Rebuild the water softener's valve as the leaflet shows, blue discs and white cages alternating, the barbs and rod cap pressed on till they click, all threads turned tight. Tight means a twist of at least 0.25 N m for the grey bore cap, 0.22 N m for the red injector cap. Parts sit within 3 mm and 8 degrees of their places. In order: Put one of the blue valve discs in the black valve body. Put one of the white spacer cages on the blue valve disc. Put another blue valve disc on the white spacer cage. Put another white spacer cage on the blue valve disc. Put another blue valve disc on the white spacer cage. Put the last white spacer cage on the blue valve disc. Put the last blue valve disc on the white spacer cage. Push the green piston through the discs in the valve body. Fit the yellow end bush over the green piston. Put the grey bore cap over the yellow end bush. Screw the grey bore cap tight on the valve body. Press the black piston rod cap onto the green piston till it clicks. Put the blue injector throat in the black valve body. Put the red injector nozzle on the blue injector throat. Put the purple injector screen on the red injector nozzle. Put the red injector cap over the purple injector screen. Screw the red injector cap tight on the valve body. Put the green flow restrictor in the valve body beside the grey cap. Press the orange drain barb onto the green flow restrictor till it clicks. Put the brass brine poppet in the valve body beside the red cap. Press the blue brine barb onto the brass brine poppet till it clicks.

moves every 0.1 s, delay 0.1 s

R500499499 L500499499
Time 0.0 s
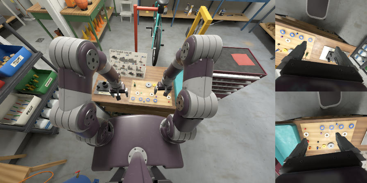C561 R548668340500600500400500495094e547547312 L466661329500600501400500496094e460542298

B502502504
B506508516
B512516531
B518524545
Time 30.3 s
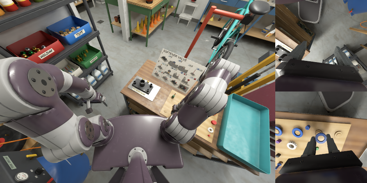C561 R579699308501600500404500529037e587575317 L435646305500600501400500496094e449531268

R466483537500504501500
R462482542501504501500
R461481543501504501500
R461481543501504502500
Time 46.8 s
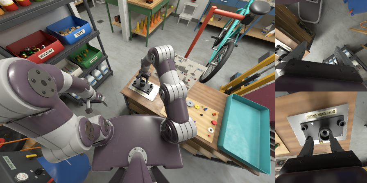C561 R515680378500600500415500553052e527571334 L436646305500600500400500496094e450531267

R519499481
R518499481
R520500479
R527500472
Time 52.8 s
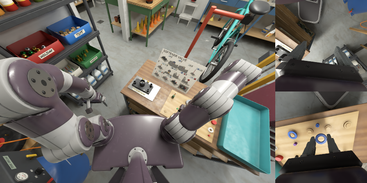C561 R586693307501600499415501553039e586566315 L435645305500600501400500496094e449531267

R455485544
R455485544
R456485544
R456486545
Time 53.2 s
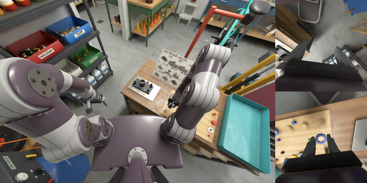C561 R569688324501600500415501553039e568561323 L436646305500600500400500496094e450531267

R456488545
R456489547
R455490548
R453493546
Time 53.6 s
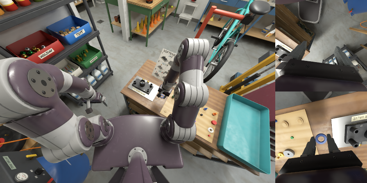C561 R551683343501600500415501553039e549558326 L435645305500600500400500496094e450531267

R453494545
R454494545
R455493545501500502500
R456494543
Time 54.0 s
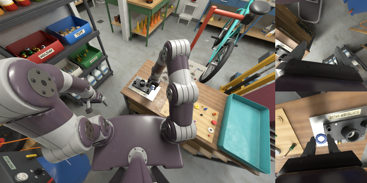C561 R529679365501600499415501553039e533564330 L436646305500600501400500496094e450531267

R460495540
R468500531
R478506521
R488511512
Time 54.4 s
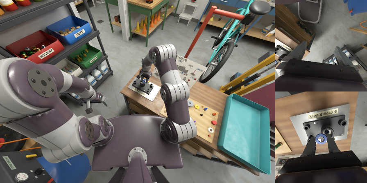C561 R514678380501600500415501553039e526572334 L436646305500600501400500496094e450531267

R495513504
R499509500
hold
hold
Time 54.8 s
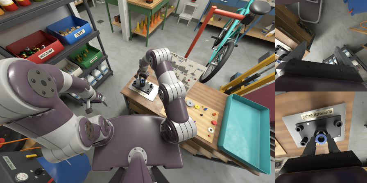C561 R511683382500600500415500553039e525576335 L436646304500600501400500496094e450531267

hold
hold
hold
R501499499
hold
hold
R501499499
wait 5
R501504499
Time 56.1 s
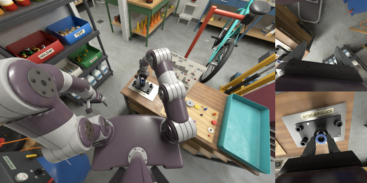C561 R512683382500600500415500553039e525576335 L436646305500600500400500496094e450531267

R501508499
R501508499
R500506499
R500504499
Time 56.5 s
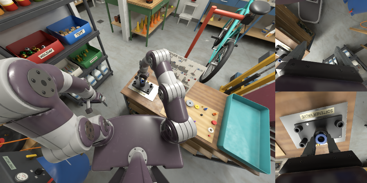C561 R512686382500600500415500553039e525578336 L436646305500600500400500496094e450531267

hold
hold
R501499499500500500510
hold
hold
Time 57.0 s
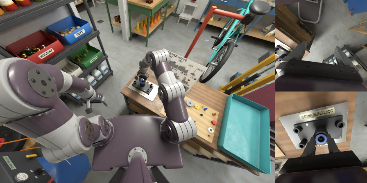C561 R512687382500600500415500553039e525579336 L436646305500600500400500496094e450531267

hold
hold
hold
R500492499
R501486499500500500503
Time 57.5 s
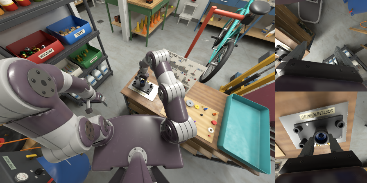C561 R512686382500600500415500553049e525579336 L436646305500600500400500496094e450531267

R504483496
R508484493
R516489488
R524495481
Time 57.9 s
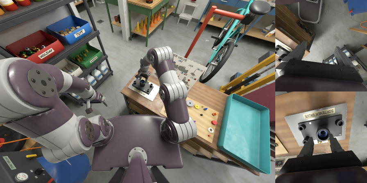C561 R514680380500600501415500553052e526573334 L436646305500600500400500496094e450531267

R535499473
R544500466
R550500462
R552500460
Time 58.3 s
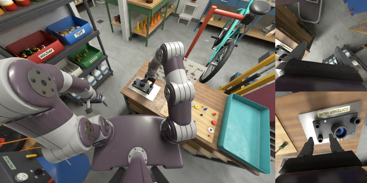C561 R530680368500600501415499553052e534565331 L436646305500600500400500496094e450531267

R552501459
R552502459
R552502460
R552502460
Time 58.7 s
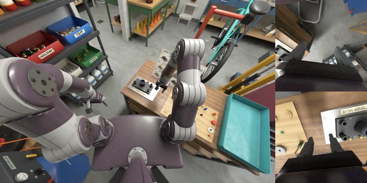C561 R555681350499600501415499552052e552558326 L436646305500600500400500496094e450531267

R552502459
R552502459
R551503460
R551504460
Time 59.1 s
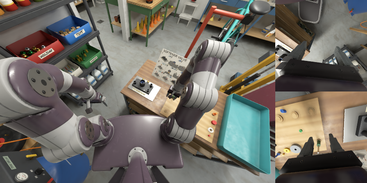C561 R577682334499600501415499552052e570557319 L435646305500600500400500496094e449531267

R551506460
R551507460
R551509460
R551509460
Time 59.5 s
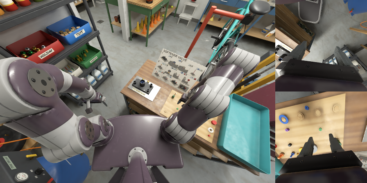C561 R596685319499600500415499552052e585559311 L435645305500600500400500496094e449531267

R551509461
R552509461
R552509461
R552510460
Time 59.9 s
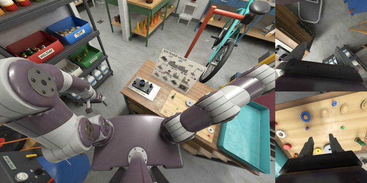C561 R620689301499600501415499552052e605565293 L435645305500600501400500496094e449531267

R552510460
R551509461
R550509463
R547509465500500499500
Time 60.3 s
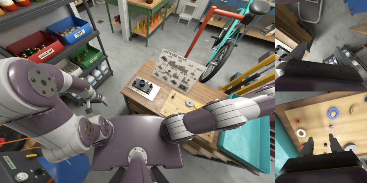C561 R639693286499600500415499552052e613571282 L435645305500600501400500496094e449531268

R537511472
R526514480
R514515489
R506514495
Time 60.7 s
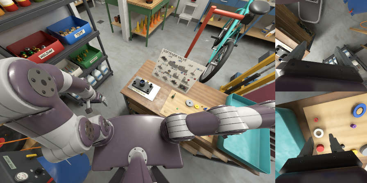C561 R654699276499600501415499552052e619580273 L435645305500600501400500496094e449531268

R502508499
hold
hold
hold
hold
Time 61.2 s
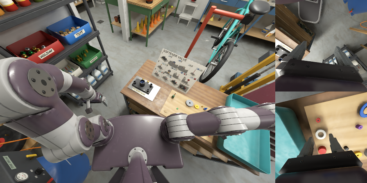C561 R655702275500600500415500552052e621584272 L435645305500600501400500496094e449531268

hold
R498499501
hold
hold
hold
